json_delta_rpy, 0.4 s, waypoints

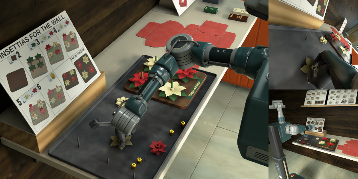R 526 -12 6, 0 -1 -100, 51 -86 1, 5, tips 18 32 106, 18 59 107, 7 43 72, -10 40 63, -21 40 57. Base. Camera 32 806 955, 38 -71 -60, -88 -47 -1

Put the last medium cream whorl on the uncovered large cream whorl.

{"arm": {"position": {"x": 0.6, "y": 0.0, "z": 33.7}, "grip": 0.00, "thumb": {"thumb_x": 0.8, "thumb_y": 6.7, "thumb_z": -3.0}, "index": {"index_x": 2.0, "index_y": -8.2, "index_z": -4.0}, "middle": {"middle_x": 0.0, "middle_y": 0.0, "middle_z": -4.8}, "ring": {"ring_x": 0.1, "ring_y": -0.1, "ring_z": -4.7}, "little": {"little_x": 0.2, "little_y": 0.8, "little_z": -3.5}}, "base": {"forward": 0.2, "left": -0.2, "turn_left": 0.0}}
